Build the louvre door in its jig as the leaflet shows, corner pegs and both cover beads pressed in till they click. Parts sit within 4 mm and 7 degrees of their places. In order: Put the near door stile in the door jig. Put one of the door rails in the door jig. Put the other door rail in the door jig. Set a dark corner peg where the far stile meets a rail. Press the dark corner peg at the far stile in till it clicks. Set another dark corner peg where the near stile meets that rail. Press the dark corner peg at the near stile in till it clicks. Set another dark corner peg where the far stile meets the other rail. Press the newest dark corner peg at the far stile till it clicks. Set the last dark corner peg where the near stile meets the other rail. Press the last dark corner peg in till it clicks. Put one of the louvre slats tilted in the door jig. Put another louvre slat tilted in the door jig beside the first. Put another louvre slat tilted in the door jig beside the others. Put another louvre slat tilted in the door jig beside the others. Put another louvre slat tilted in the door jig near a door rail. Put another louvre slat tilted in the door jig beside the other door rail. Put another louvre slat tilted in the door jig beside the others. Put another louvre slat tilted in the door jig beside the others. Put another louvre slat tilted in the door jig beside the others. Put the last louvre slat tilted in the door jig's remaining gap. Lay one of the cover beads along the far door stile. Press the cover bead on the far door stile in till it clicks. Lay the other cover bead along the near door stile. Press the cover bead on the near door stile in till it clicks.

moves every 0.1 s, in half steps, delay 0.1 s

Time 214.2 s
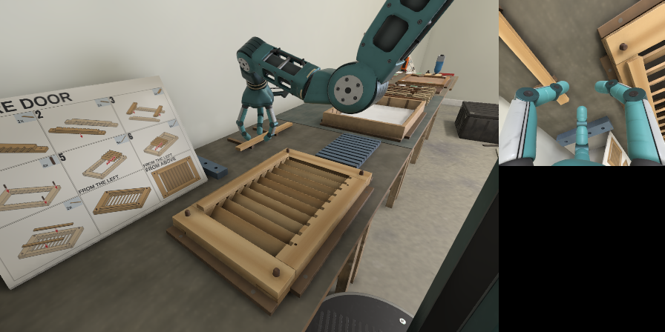C529 R508568439500600499482499402048t500468653i528516652m472516653e551520377

R518510612
R521516609
R523524600
R521528586
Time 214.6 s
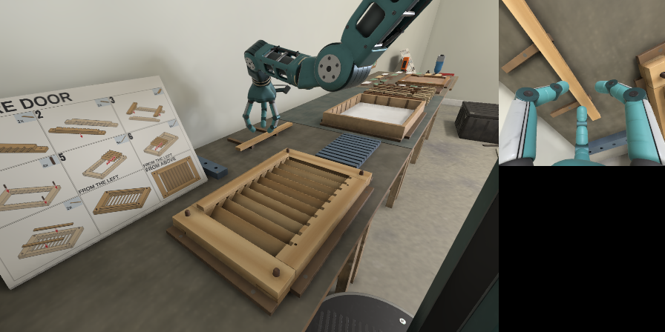C529 R512572461500600499482499402048t500468653i528516652m472516653e548512391

R517526562
R511518537
R504510514
hold
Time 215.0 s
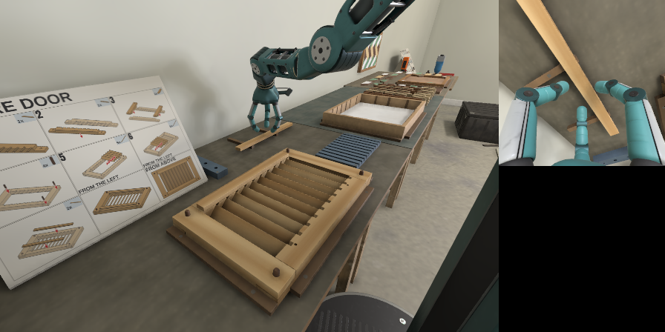C529 R515576470500600499482499402048t500468653i528516652m472516653e547506399

hold
hold
hold
R499512502
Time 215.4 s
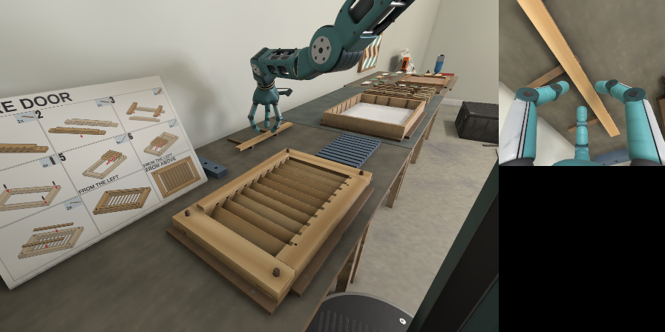C529 R515576470500600500482500402048t500468653i528516652m472516653e547507398

R499524502t500503500i498499500m503498500
R499530502t500509500i493496500m508496500
R500528500t500512500i490494500m511494500
R500518500t500512500i490494500m510494500
